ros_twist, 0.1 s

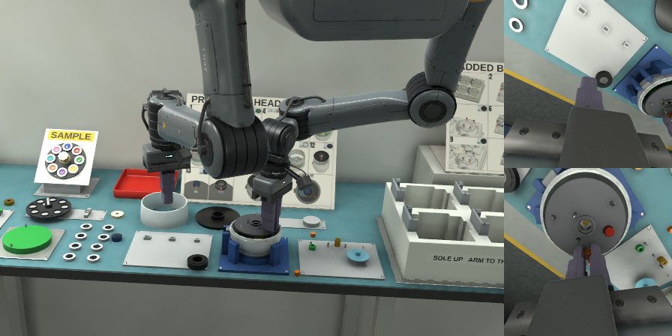R 205 50 102, 0 0 -100, 64 -77 0, 11. L 277 271 157, 0 0 -100, 6 -100 0, 0. Base. Camera -968 487 780, 87 -29 -40, -30 -95 4

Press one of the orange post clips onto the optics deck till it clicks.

right_twist: {linear: {x: 0.000, y: 0.000, z: 0.000}, angular: {x: 0.00, y: 0.00, z: 0.00}}
right_gripper: {position: 0.000}
left_twist: {linear: {x: 0.000, y: 0.000, z: 0.000}, angular: {x: 0.00, y: 0.00, z: 0.00}}
left_gripper: {position: 0.000}
cmd_vel: {linear: {x: 0.000, y: 0.000}, angular: {z: 0.00}}
